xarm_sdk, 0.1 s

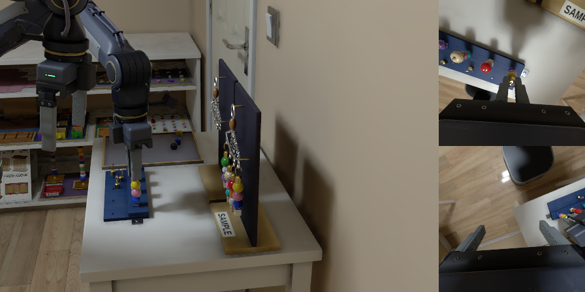R 377 -312 268, -11 2 -99, 30 95 -2, 110. L 486 -116 93, 0 1 -100, 29 -96 -1, 12. Base. Camera 486 -1196 594, 15 91 -38, 99 -16 0
right.set_servo_cartesian([376.8, -311.9, 268.1, -178.9, -6.5, 162.2])
right.set_gripper_position(850)
left.set_servo_cartesian([485.6, -115.7, 92.6, -179.5, 0.0, 17.0])
left.set_gripper_position(92)
base.move(0.0, 0.0, 0.0)

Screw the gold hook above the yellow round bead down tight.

right.set_servo_cartesian([376.7, -312.0, 267.9, -178.9, -6.5, 162.2])
left.set_servo_cartesian([485.4, -115.6, 91.9, -179.4, 0.0, -4.5])
left.set_gripper_position(1)
base.move(0.2, 0.0, 0.0)
